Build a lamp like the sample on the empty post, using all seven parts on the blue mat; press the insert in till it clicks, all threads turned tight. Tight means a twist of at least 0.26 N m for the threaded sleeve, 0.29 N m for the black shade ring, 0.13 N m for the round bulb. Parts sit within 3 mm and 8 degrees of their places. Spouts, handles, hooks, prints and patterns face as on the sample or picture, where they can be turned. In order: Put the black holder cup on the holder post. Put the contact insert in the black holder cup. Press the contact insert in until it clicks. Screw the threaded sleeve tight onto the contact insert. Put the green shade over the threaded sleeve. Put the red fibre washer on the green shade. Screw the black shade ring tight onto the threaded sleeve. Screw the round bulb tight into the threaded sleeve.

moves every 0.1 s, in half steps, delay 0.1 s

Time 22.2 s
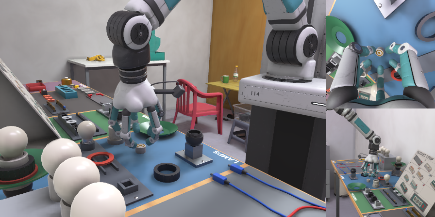C515 R488552399505597523417516447045t500469646i530490646m518524647r482525646l470491646e554428426

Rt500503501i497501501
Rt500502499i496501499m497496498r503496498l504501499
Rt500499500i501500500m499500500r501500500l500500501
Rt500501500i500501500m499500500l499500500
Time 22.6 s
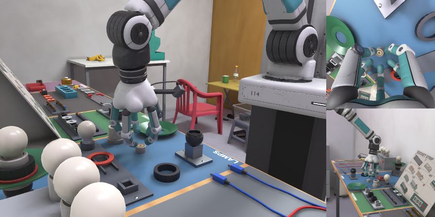C515 R488552399505597523417516447037t500472646i527491646m515521646r485521646l474491646e554428426

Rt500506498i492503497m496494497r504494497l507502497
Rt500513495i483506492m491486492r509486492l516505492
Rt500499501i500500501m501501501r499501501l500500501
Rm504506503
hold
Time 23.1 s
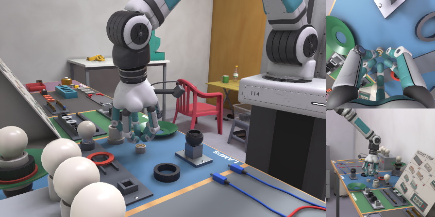C515 R488552399505597523417516447024t500478645i519494643m511515643r489516643l481494644e554428426

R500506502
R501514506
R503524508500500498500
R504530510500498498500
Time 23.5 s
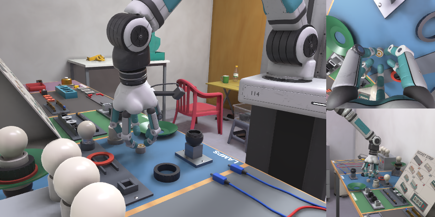C515 R488554399505597523417517447038t500473647i525492647m515521646r484522647l475492647e553429426

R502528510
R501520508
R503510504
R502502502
